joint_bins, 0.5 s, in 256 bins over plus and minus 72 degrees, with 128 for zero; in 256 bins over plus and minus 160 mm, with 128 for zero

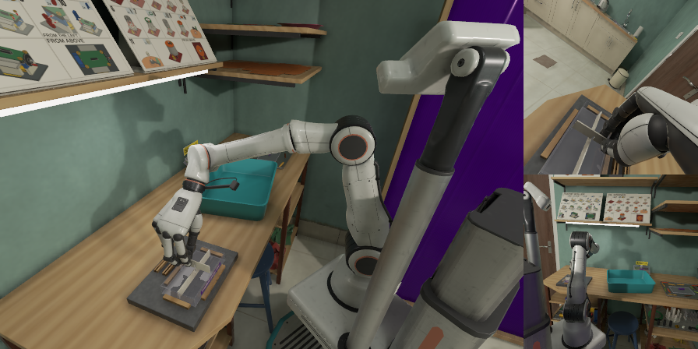R joints -40 12 99 22 83 -123, 345 449 84, -7 7 -99, -53 84 10, 0, tips 21 57 176, 34 74 178, 9 76 177, -14 61 79, -31 59 72. Torso joints 316. Base. Camera -177 585 652, 69 -52 -49, -58 -81 4

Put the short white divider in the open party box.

128 128 129 128 127 128 0 128 128 128 128 128 128 128 128 128 128 128 128 128 128 128 128 128 128 128
